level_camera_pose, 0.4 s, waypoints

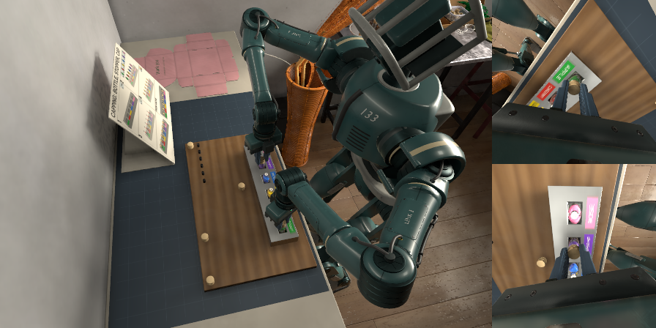R 56 835 691, -1 100 0, 90 1 44, 21. L 108 835 449, 0 100 0, -75 0 -66, 21. Base. Camera 914, 0 78 62, 100 0 0
R514709423499600500590501544021 L527709362500600500425500434021 B500500500

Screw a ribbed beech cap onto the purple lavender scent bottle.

R514709423500600500591500542031 L527709362500600500423500436036
